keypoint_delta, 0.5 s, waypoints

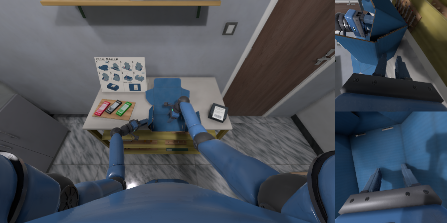R 11 809 506, -42 91 0, -1 0 100, 56. L -162 780 456, 69 39 61, -48 88 -1, 26. Base. Head 0 55. Camera 1629, 0 82 58, 100 0 0

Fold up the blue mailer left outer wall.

R499510500503499493501500502 L515475535494511500506489500 B500500500 E500500
